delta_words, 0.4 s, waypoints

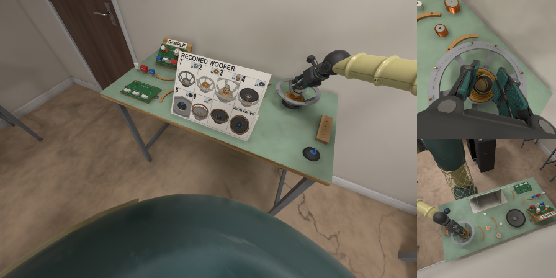R 459 534 749, -6 81 58, 99 0 10, 38. Base. Camera 655, 0 80 60, 100 0 0

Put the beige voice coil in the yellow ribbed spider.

R left 1 down 9 close 8
